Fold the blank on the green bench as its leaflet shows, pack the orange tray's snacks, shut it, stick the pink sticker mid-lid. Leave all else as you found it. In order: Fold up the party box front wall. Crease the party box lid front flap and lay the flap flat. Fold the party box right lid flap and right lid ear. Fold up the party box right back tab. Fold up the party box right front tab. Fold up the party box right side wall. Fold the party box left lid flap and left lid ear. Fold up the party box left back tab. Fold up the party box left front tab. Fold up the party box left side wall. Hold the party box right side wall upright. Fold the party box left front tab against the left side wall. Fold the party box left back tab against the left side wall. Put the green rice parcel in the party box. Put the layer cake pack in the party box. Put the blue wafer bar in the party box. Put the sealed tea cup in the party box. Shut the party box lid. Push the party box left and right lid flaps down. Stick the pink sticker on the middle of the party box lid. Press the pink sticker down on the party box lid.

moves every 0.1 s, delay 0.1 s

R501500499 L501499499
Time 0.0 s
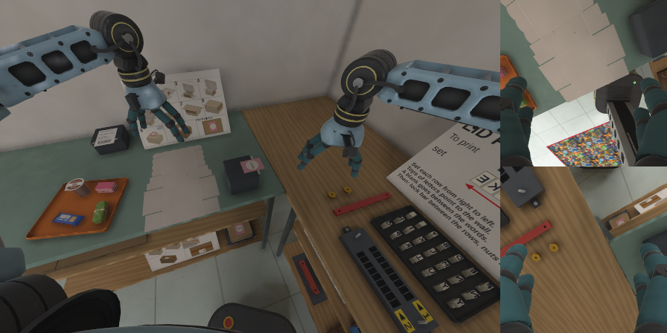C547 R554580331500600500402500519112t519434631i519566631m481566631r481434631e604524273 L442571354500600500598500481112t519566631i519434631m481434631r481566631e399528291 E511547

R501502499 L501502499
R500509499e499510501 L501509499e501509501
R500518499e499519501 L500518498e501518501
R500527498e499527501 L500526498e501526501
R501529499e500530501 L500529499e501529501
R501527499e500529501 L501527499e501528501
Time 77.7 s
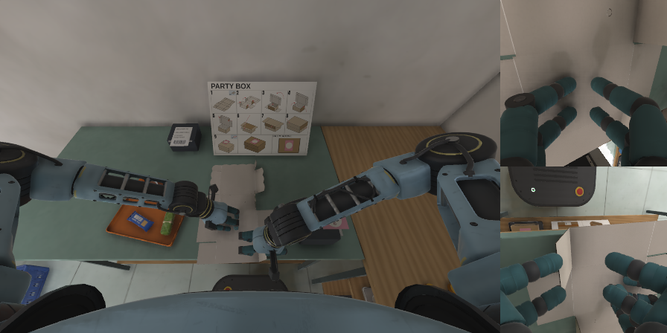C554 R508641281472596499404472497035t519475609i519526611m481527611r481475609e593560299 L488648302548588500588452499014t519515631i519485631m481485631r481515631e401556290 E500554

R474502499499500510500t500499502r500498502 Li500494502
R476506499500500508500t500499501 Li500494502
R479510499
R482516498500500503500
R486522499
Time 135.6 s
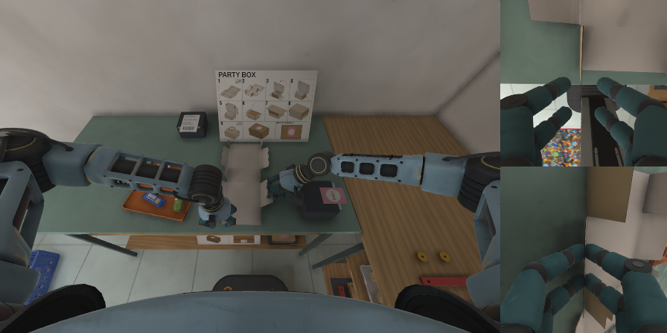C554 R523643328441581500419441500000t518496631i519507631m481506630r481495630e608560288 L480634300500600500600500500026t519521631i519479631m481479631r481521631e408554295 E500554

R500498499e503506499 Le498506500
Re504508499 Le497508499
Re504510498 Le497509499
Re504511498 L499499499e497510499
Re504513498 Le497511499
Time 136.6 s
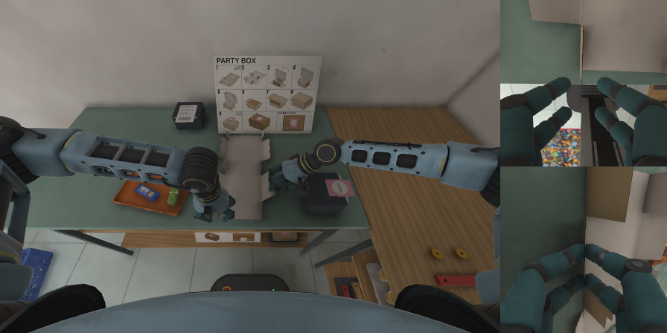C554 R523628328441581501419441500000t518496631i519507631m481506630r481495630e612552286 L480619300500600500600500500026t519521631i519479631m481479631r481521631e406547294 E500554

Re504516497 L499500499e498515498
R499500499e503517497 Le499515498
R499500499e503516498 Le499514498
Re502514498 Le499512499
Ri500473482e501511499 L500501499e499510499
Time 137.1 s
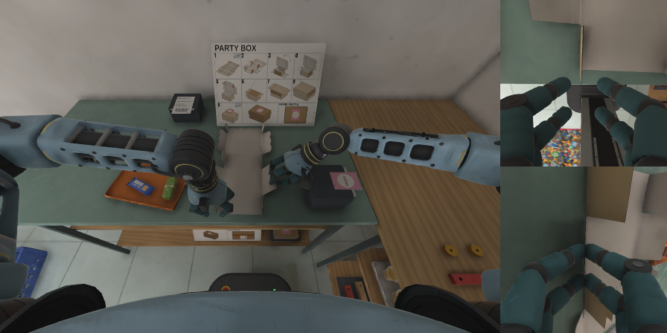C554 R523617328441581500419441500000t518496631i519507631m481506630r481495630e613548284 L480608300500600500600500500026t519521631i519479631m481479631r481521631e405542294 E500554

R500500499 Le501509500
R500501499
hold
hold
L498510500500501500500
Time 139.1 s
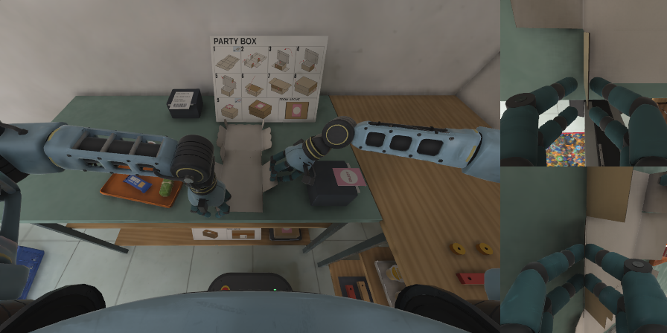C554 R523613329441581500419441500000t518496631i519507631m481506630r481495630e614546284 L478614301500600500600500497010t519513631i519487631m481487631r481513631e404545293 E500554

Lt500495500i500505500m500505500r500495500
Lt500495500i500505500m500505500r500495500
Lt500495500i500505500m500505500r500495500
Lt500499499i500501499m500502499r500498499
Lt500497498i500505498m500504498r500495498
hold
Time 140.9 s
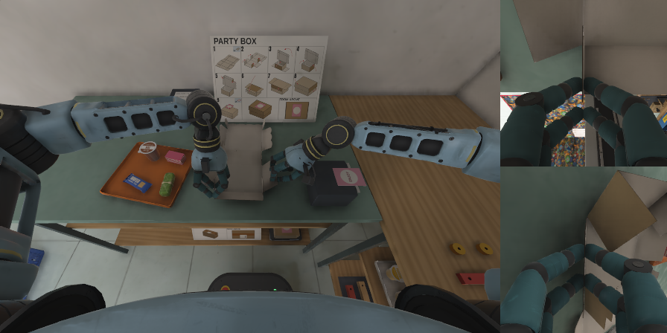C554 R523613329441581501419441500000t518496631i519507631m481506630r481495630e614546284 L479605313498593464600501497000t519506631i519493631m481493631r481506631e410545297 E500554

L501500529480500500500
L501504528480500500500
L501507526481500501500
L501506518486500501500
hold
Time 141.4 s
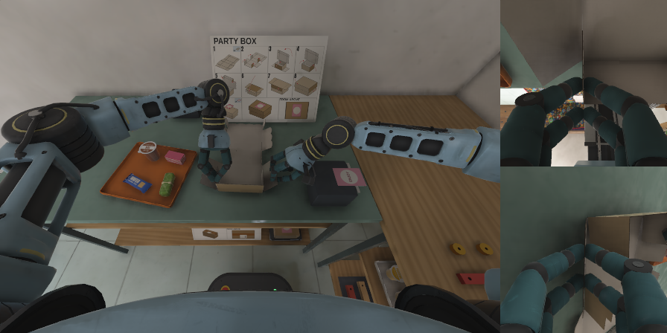C554 R523613328441581501419441500000t518496631i519507631m481506630r481495630e614546283 L479606324498579439600500497000t519506631i519493631m481493631r481506631e424550303 E500554

hold
hold
L499500499501500500500
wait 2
Lt500498499i500504498m500504499r500496499
Lt500499500i500501500m500501500r500499500
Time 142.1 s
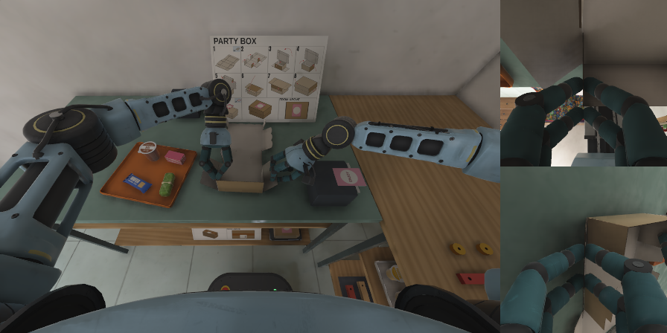C554 R523613328441581501419441500000t518496631i519507631m481506630r481495630e614546283 L479607325498577436600500497000t519507631i519492631m481493631r481507631e429552304 E500554

Lt500501500i500499500m500499500r500501500
Lt500503500i500497500m500497500r500503500
Lt500505500i500495500m500495500r500505500
Lt500515500i500486500m500487500r500513500
Lt500512500i500489500
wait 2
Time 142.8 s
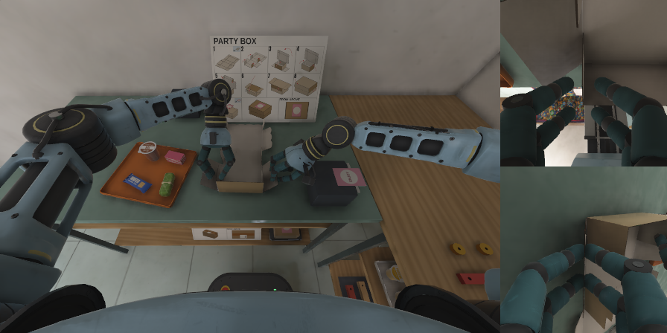C554 R523613328441581500419441500000t518496631i519507631m481506630r481495630e614546283 L479607325498577436600500497022t519520631i519481632m481482631r481518631e429552304 E500554

Lr500502500
L499497500
L500483506e508483503
Re499502502 L500469514501500499500e512473504
L501471524508499498500e513469504
L501483532515499497500
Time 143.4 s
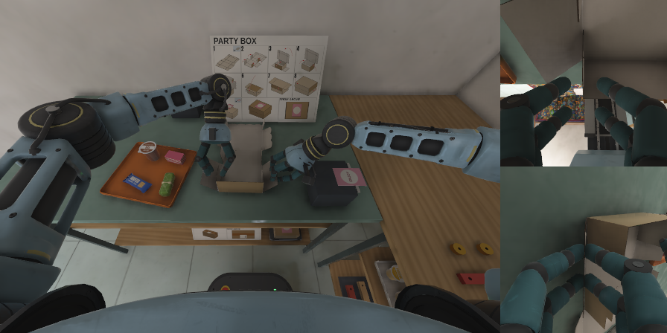C554 R523612328441581500419441500000t518496631i519507631m481506630r481495630e614546283 L479602327498577436600500497025t519521631i519479631m481479631r481521631e431547305 E500554

L500495537521499496500
L500501539524499495500
L500503540525499495500
L500503540525498495500
L501503541526498495500
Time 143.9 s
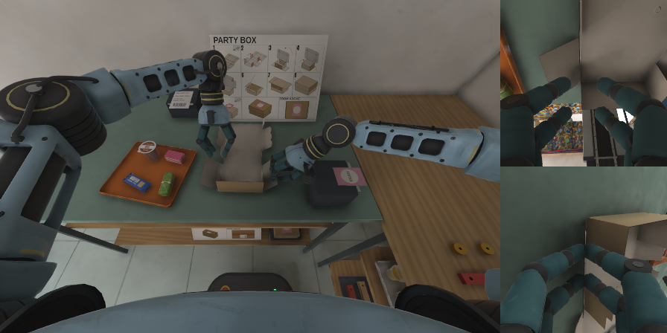C554 R523612328441581500419441500000t518496631i519507631m481506630r481495630e614546283 L480599342503590458600496498025t519521631i519479631m481479631r481521631e431540305 E500554

L501504541526498495500
L501504540526499495500
L501504538524499495500
L500502527518499496500
hold
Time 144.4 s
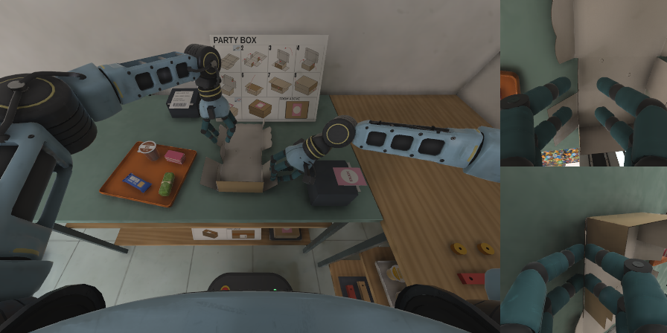C554 R523612328441581500419441500000t518496631i519507631m481506630r481495630e614546283 L481601360510599490599490497025t519521631i519479631m481479631r481521631e429538304 E500554

hold
L500500501
hold
hold
L499510499
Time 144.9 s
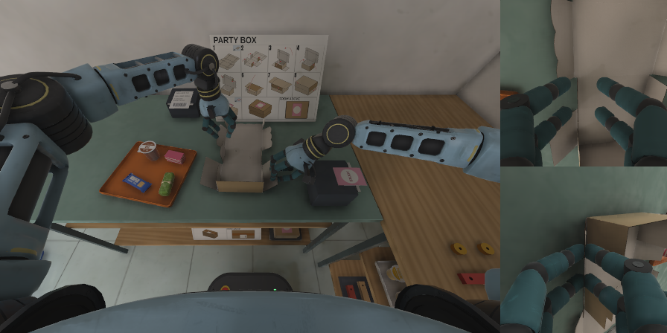C554 R523612328441581500419441500000t518496631i519507631m481506630r481495630e614546283 L481601364512599499599488497025t519521631i519479631m481479631r481521631e427538304 E500554

L499519499
L499527499
L499527499
L499521499
hold
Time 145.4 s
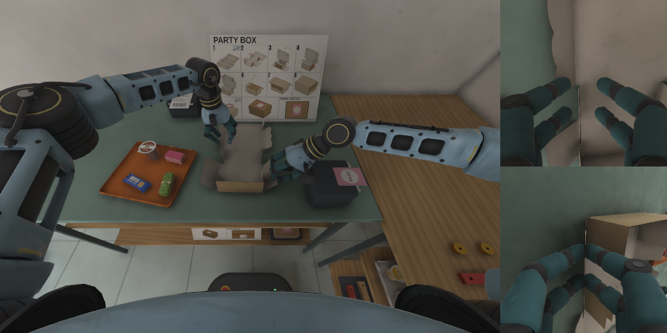C554 R523612328441581500419441500000t518496631i519507631m481506630r481495630e614546283 L481609364512599499599488497025t519521631i519479631m481479631r481521631e428542304 E500554

hold
hold
hold
Lt500494500i500506500m500505500r500494500
hold
Lt500494500m500505500
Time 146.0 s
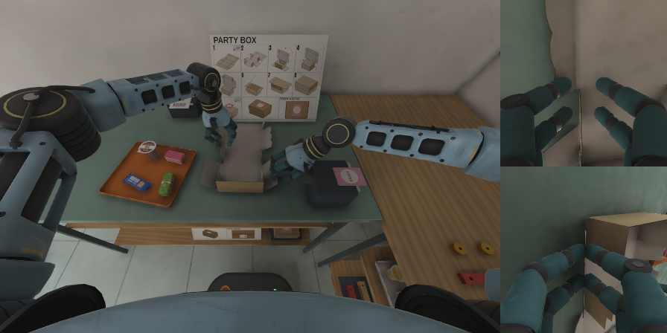C554 R523612328441581500419441500000t518496631i519507631m481506630r481495630e614546283 L481611364512599499599488497021t519518631i519481631m481481631r481519631e428543304 E500554

Lt500494500i500506500m500505500r500494500
Lt500494500i500506500m500505500r500494500
Lt500494500i500506500m500505500r500494500
Lt500494500i500506500m500505500r500494500
Lt500494500i500506500m500505500r500494500
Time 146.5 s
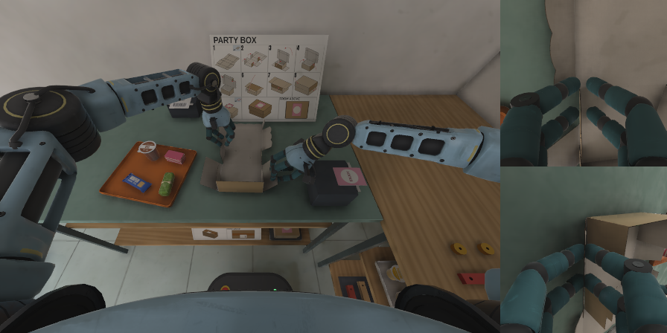C554 R523612328441581500419441500000t518496631i519507631m481506630r481495630e614546283 L481611364512599499599488497003t519509631i519490631m481488631r481510631e428543304 E500554

Li500506500m500505500r500494500
Lm500505500
Lt500497499i500504498m500502499r500497499
Lt500495497i500507496m500505497r500495497
Lm500505497
Li500506497r500495497
L499498498502500500500
L499492492509500500500t500496499
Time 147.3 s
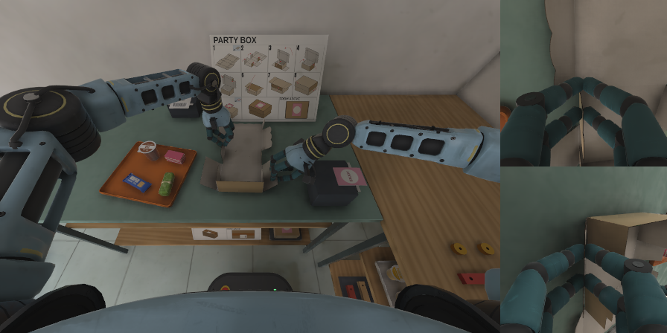C554 R523612328441581500419441500000t518496631i519507631m481506630r481495630e614546283 L481611364512599499599488497000t519505631i519493631m481492631r481505631e428543304 E500554

L499485484516499500500
L499482477522500499500t500497498i500505497
L499481472524500499500t500497498
L499485470525500499500
L499488468525500499500i500505498
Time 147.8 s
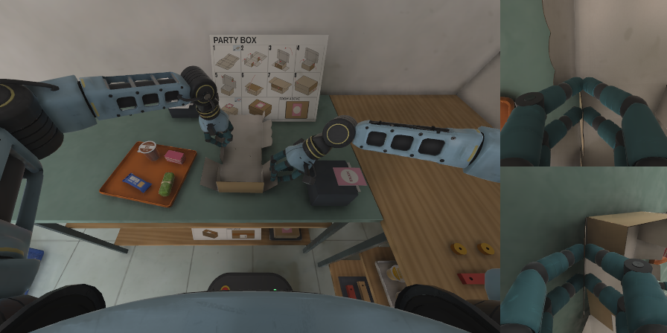C554 R523612328441581500419441500000t518496631i519507630m481506630r481495630e614546283 L480606359512597521599489495000t519505631i519493631m481492631r481505631e416537300 E500554

L500492467525501498500
L500496466525501498500
L500500466525501499500t500498499
L500504466525500499500i500505498
L500508468524500499500
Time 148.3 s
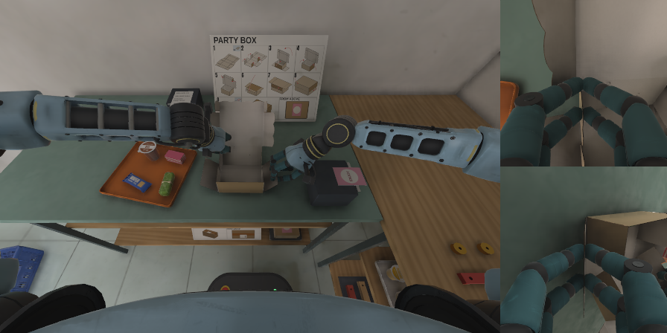C554 R523612329441581500419441500000t518496631i519506630m481506630r481495630e614546284 L480603348513583554599491491000t519505631i519493631m481492631r481505631e404534292 E500554

L500510471523500499500i500504498
L501508479517500499500
Rm500474483r500522487
hold
hold
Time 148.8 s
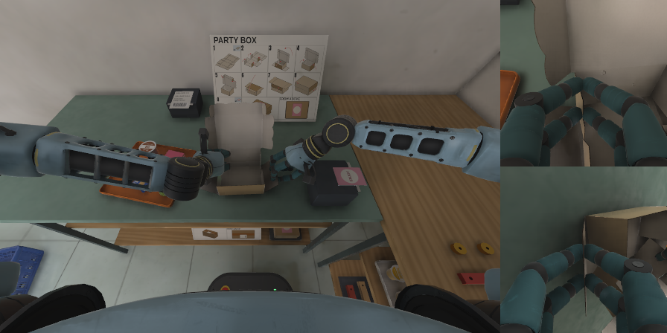C554 R523612328441581500419441499000t518495631i519506630m481507630r481496630e614546284 L480605338514564575599492488000t519506631i519493631m481492631r481506631e402540291 E500554

hold
L499501499
Lt500499499i500503498m500503498r500496498
Lt500504500i500497500m500499500r500502500
Lt500510500i500492500m500495500r500507500
Lt500511500i500490500m500494500r500509500
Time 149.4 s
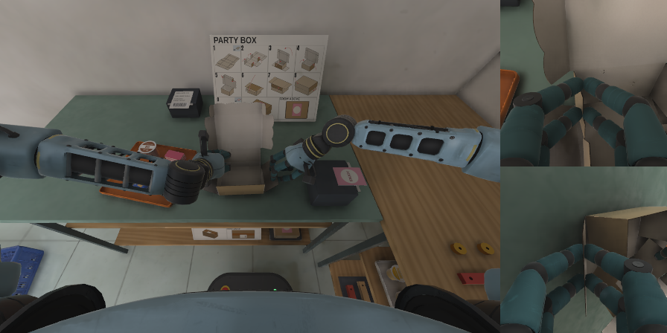C554 R523612328441581500419441499000t518496631i519506630m481507630r481496630e614546284 L480605338514564576599492488000t519508631i519492630m481491631r481507631e402541291 E500554

Lt500508500r500508500
Lt500503500i500496500r500505500
Lr500502500
Lt500499500
Li500501500
hold
L500498501500499500500t500499500
L500496504499497500500
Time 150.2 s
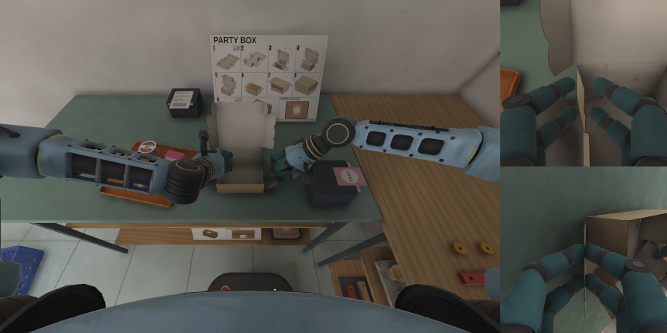C554 R523612329441581500419441500000t518496631i519506630m481506630r481496630e614546284 L480605338514564576599492488016t519516631i519484631m481485631r481515631e402541291 E500554

L500493507498495500500
L500492508497494500500
L500493507498494500500
hold
hold
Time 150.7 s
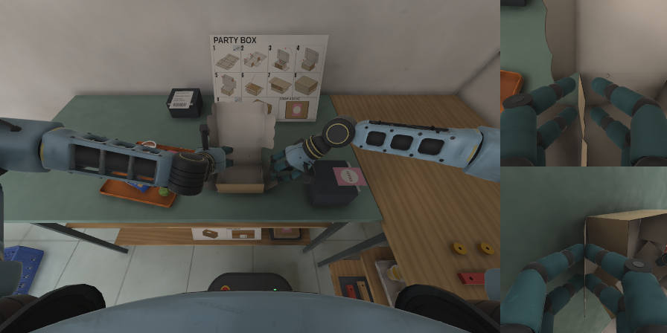C554 R523612329441581500419441500000t518496631i519506630m481506630r481496630e614546284 L480603340509566575600492494015t519515631i519484630m481485631r481515631e404540293 E500554

hold
Lt500496500i500504500m500504500r500495500
hold
Lt500496500
Lt500496500i500504500m500504500r500495500
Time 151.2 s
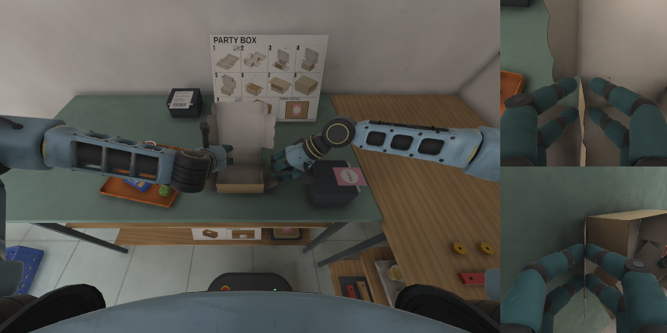C554 R523612329441581500419441500000t518496631i519506630m481506630r481496630e614546284 L480603341508566575600492496010t519513631i519487631m481488631r481512631e404539293 E500554

Lt500496500m500504500r500495500
Lt500496500i500504500r500495500
Lt500496500i500504500m500504500r500495500
Lt500496501m500504501r500499500
Lt500497500i500504500m500499500
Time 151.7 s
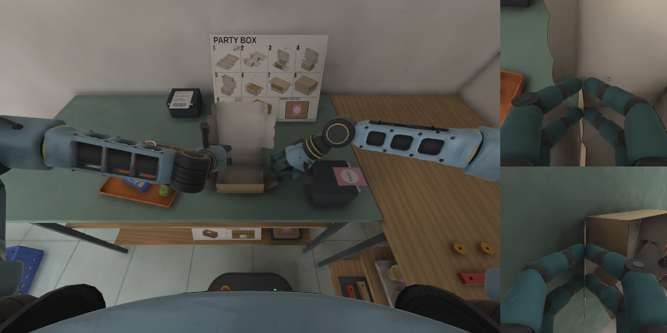C554 R523612329441581500419441500000t518496631i519506630m481506630r481496630e614546284 L480603341508566575600492496000t519507631i519491631m481492631r481507631e404539293 E500554

Lt500499500i500501500m500501499r500497499
Lt500497498i500505498m500506497r500492497
Lm500506498r500493497
Li500505498m500507498r500493497
Lm500506498
L500499499
L501498502
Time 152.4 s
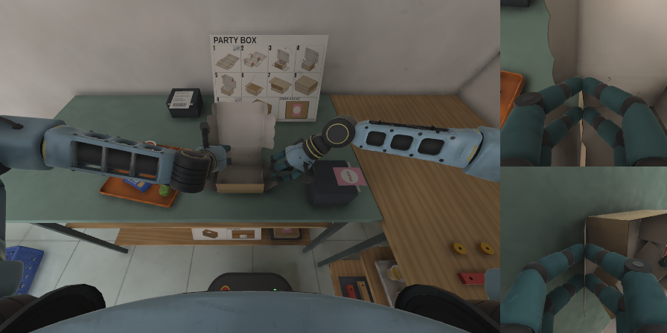C554 R523612329441581500419441500000t518496631i519506630m481506630r481496630e614546284 L480603341508566575600492496000t519505631i519493631m481493631r481506631e404539293 E500554

L502497505
L506498505
L509499503
L508500501
L505500499
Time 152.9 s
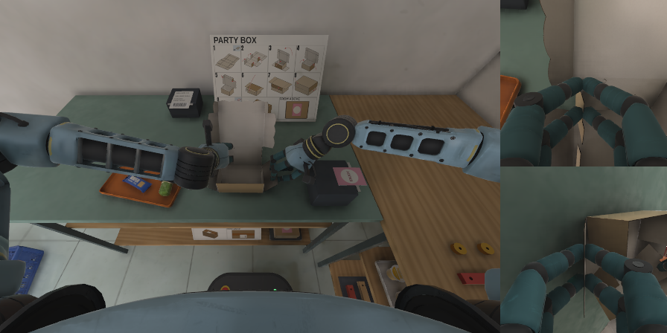C554 R523612329441581500419441500000t518496631i519506630m481506630r481495630e614546283 L482602343508566575600492496000t519505631i519493631m481493631r481506631e406539294 E500554

L502501494
L500503489i500504498
L498505485
Ri500474484m500474483r500522486 L498507483e499502500
L498509483t500498499e499504500
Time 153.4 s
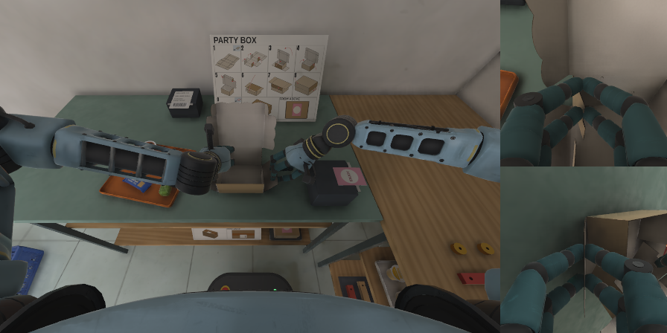C554 R523612328441581500419441500000t518496631i519506630m481506630r481496630e614546283 L482603340508566575600492496000t519505631i519493631m481493631r481506631e407540295 E500554

L498510483e501504501
L498509487
hold
hold
hold
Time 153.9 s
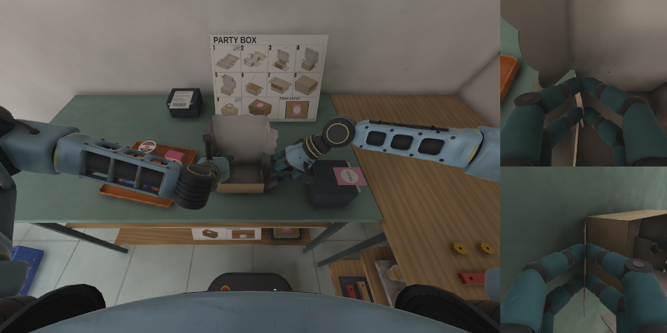C554 R523612329441581500419441500000t518496631i519506630m481506630r481496630e614546284 L482606335508566575600492496000t519506631i519493631m481493631r481506631e407541295 E500554

hold
L498499500
L496497501
L494496502
Rt500514493i500480489m500480488r500518490 L494496502t500498499i500503499
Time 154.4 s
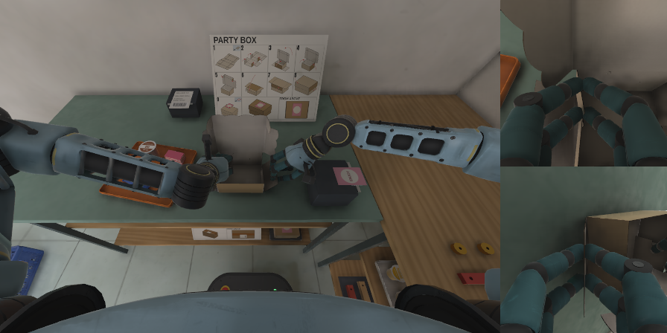C554 R523612329441581500419441500000t518496631i519507630m481506630r481496630e614546284 L481606335508566575600492496000t519506631i519493631m481493631r481506631e406541295 E500554

Rt500505498i500493497m500493497r500506497 Lt500501499i500500499m500503498r500497498
Rt500499500i500501500m500501500r500499500 Lt500507500i500495500m500497499r500504499
Rt500497500i500503500m500503500r500497500 Lt500510501i500492501m500493500r500509500
Rt500495500i500505500m500505500r500495500 Lt500509501i500492501m500492500r500509500
Rt500483500i500515500m500516500r500484500 Lt500505500
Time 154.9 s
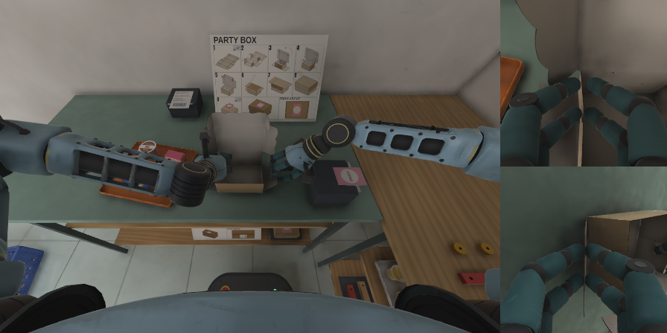C554 R523612329441581500419441500000t518493631i519509631m481509631r481493631e614546284 L480605336508566575600492496009t519513631i519488631m481489631r481511631e405541294 E500554

Rt500485500i500513500m500513500r500486500 Li500498500m500497500r500503500
Rt500490500i500508500m500508500
Rm500502500r500496500 Lt500499500
hold
hold
hold
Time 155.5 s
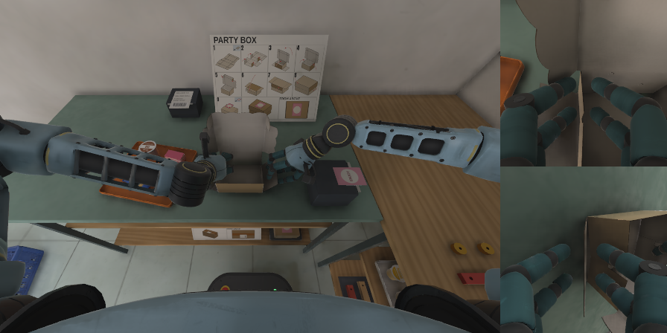C554 R523612329441581500419441500026t518479631i519521631m481521631r481479631e614546283 L480605336508566575600492496014t519515631i519485631m481485631r481515631e405541294 E500554

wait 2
L500498498499500500500
L499492495497503498500
R501497499 L499484491495506497500
R510484499 L498478488494509495500
R519472499500500499500t500505500i500495500m500496500r500505500 L497477487492509494500t500506500i500494500m500494500r500506500
R522475499500500492500 L490485490489509491500
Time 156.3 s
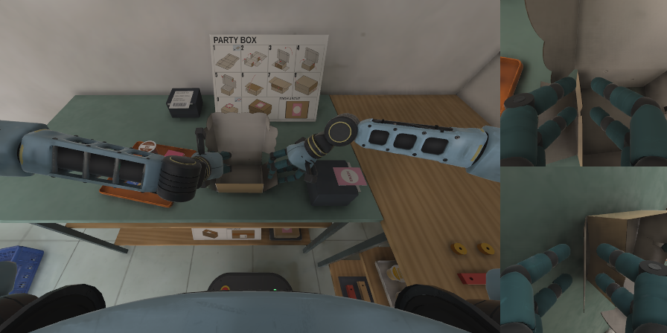C554 R525609328441581500419441500026t518479631i519521631m481521631r481479631e615546283 L480601333515570570599488490014t519515631i519485631m481485631r481515631e400538290 E500554

R518487499500500485500t500505500i500495500m500496500 L482495493485509488500i500495500
R513498499500500478500t500502499i500497499 L475503497483509486500
R509504500500500477500t500508497i500489496m500489496r500511496 L471507498481509484500
R505509500500500482500t500503499i500496499m500497499r500504499e483487517 L471507499481508483500
R502513500t500507498i500490497m500490497r500510497 L471507499481508483500
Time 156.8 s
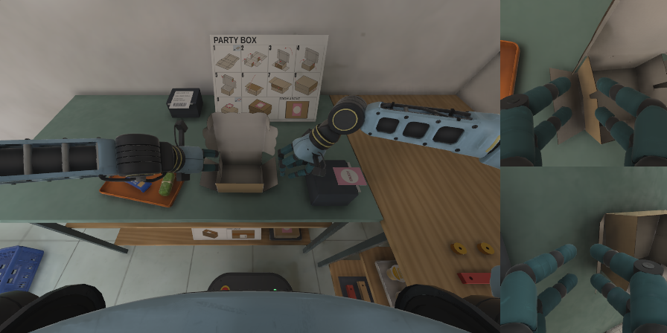C554 R532606329460592500408460500009t518487630i519512629m481513629r481488630e615541283 L472601330535579550594469483026t519521631i519479631m481479631r481521631e387538274 E500554

R500516499t500496502i500504502m500503502r500496502 L472507499482508483500
R499517499 L472507499481508483500
R499512499 L472508499481508484500
L474508499482507485500
R500502499 L482510499484504495500
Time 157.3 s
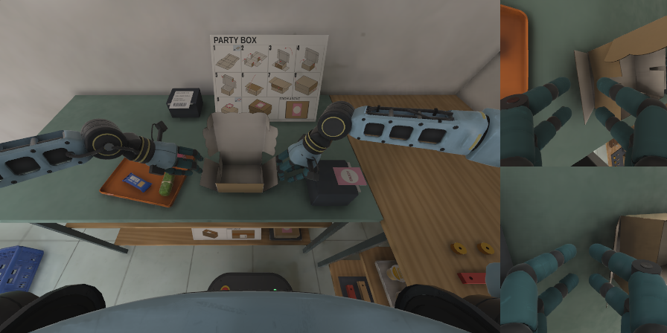C554 R532612329466594500406466500013t518485631i519514631m481514631r481486631e611540286 L461604330557578524582445485026t519521631i519479631m481479631r481521631e380542261 E500554

L492512499486501505500e508491519
L499514499487500515500e513486530
L502515499488499519500
L502516499488498521500
L502515499489498520500
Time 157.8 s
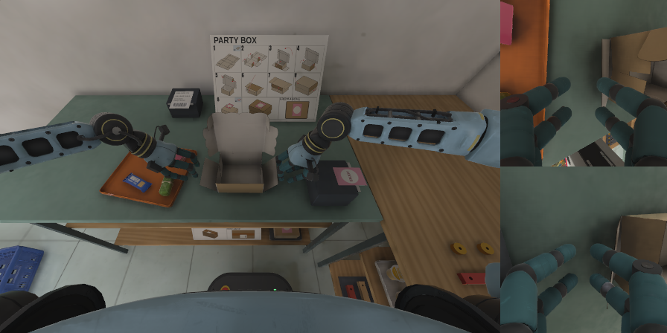C554 R532612329466594500406466500014t518485631i519514631m481514631r481486631e611540286 L458610329549587507587451495026t519521631i519479631m481479631r481521631e383541267 E500554

L501510499493498515500
L501505499496499509500
hold
hold
L500500499
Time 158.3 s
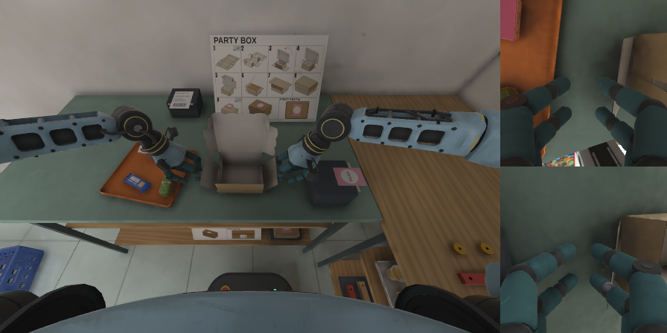C554 R532613328466594500406466500014t518485631i519514631m481514631r481486631e611540286 L458614329534594500594466500026t519521631i519479631m481479631r481521631e388537276 E500554

hold
hold
hold
R500499500
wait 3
R493502499500501507500t500495500i500506500m500506500r500494500 L512501499500500493500
R485505499500501514500t500494500i500507500m500507500 L523502500500500486500
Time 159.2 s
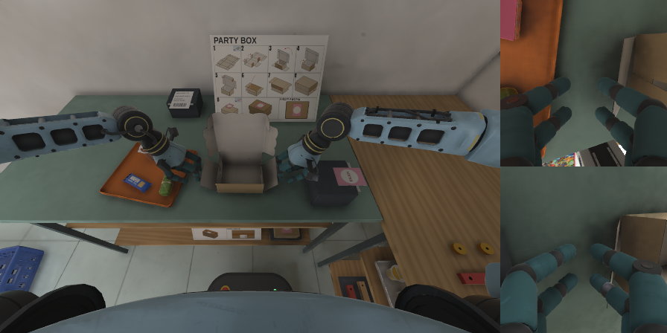C554 R532612329465594500406465500014t518485631i519515631m481514631r481485631e611540286 L458614329535594500594465500026t519521631i519479631m481479631r481521631e389537277 E500554

R479507499500501519500i500506500r500494500 L532504500500501481500
R478507499500501521500 L533504501500501479500
R482505499500501518500 L527504500500500482500
R487503499501500515500 L518502500501500485500
R491502499501500512500 L511501499501500488500
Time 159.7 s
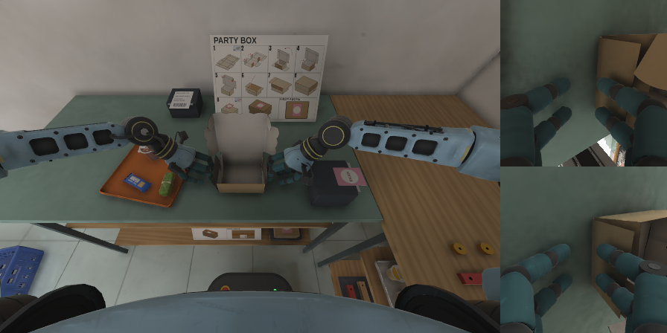C554 R523615329444583500417444501026t518479631i519521631m481521631r481479631e613547285 L470615329556583499583444499026t519521631i519479631m481479631r481521631e389542278 E500554

R493501499501500510500 L507501499501500490500
L505501499
hold
hold
hold
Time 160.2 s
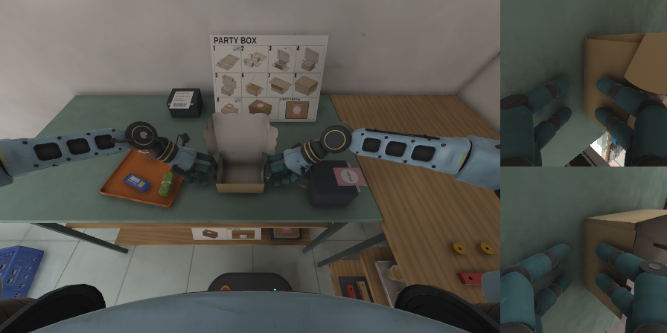C554 R521615329436577501423436501026t518479631i519520631m481520631r481479631e614550283 L472616329564577499577436499025t519520631i519479631m481479631r481521631e388546277 E500554

R505494497500500496500 L487485499
R511488495500500492500m500501501 L475471499500500501500
R515484493500500488500 L475462495500500506500
R516481491500500487500e503479498 L483461489500500512500e494478487
R513477492500500485500 L491463485499500517500e500476496
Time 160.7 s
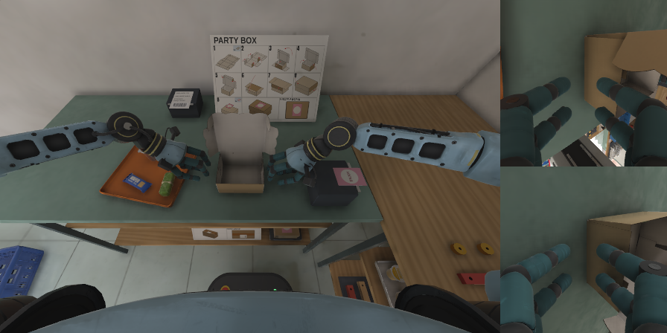C554 R524612327443582501418443501026t518479631i519521631m481521631r481479631e615548282 L466607329562578500578438499025t519521631i519479631m481479631r481521631e386544272 E500554

R509473492500500484500 L494464485500500519500
R506469492499500483500 L495464484500500520500
R505468491499500482500 L495464484500500521500
R504467491500500482500 L495464483500500521500
R500469491500500482500t500495500i500506500m500505500r500495500 L492465483500500521500
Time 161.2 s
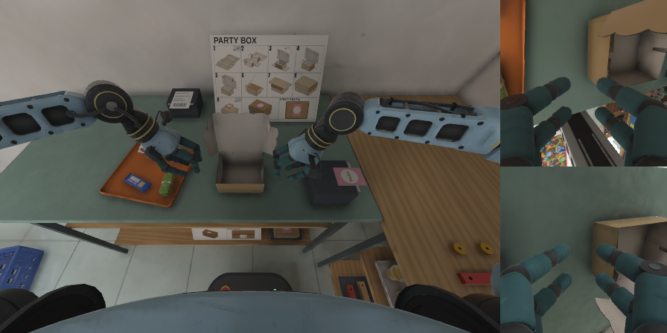C554 R528601324462593501407462501026t518479631i519521631m481521632r481479631e614538284 L463593323540592500592460499026t519521631i519479631m481479631r481521631e385535270 E500554

R482477494500500485500t500492500i500509500m500508500r500492500 L478469482500500518500
R461486495500500488500i500508500e454479532 L461474481499500514500
R444494497500500490500e443480536 L447479480499500511500
R436497497500500492500e434484535 L440481480499500510500
R435498497500500493500e432488530 L439481479499500510500
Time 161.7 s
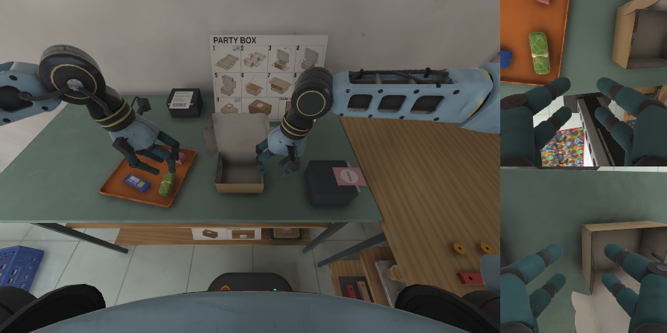C554 R517594323480598500402480501042t518471631i519529631m481529632r481471631e600529293 L450582316520598500598480500026t519521631i519479631m481479631r481521631e383531265 E500554

R435498497500500493500e430492524 L439481479499500510500
R436498497500500494500e427496519 L440481478499500510500
R436498497501500494500e426498513 L440481478499500510500
R436498497501500494500e426501507 L440481478499499510500
R435498497501500494500e423505501 L443482479499499510500
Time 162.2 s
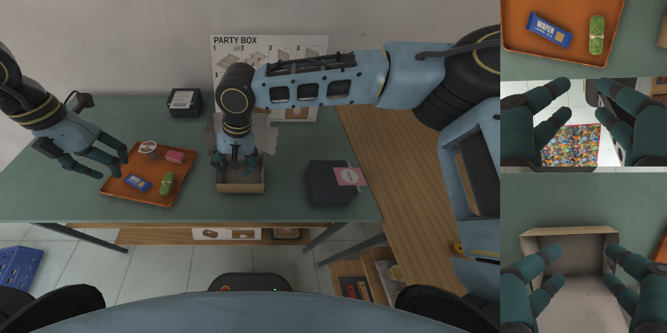C554 R491593322491600499400491501043t518471631i519530631m481529632r481471631e572525303 L425574308508600501600492500026t519521631i519479631m481479631r481521631e378539249 E500554

R435498497501500494500e423508494 L459487484
R442497497501500494500e428510489 L478492491499500505500
R473491498e463501492 L492496496
R508483498
R536476499
